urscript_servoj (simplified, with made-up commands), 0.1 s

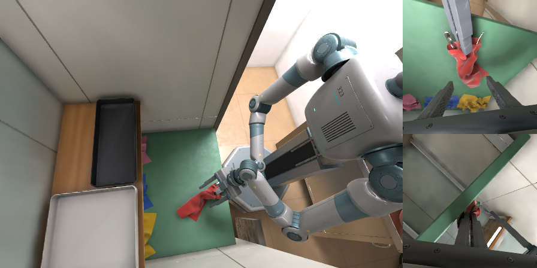R joints 15 8 -85 84 -76 -58 -24, 480 150 828, 92 39 -8, -17 55 82, 4. L joints 13 18 -41 121 -12 -102 -120, 543 172 889, 56 22 -79, -37 93 0, 85. Torso joints 847. Base. Camera 696 257 1850, -16 -38 -91, -98 13 12
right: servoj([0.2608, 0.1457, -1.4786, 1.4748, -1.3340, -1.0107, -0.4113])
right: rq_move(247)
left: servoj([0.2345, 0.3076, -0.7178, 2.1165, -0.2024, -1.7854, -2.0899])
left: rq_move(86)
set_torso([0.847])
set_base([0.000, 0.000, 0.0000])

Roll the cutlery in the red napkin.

right: servoj([0.2611, 0.1454, -1.4792, 1.4735, -1.3375, -1.0116, -0.4088])
right: rq_move(252)
left: servoj([0.1653, 0.2208, -0.6144, 2.1151, -0.2900, -1.7521, -2.2141])
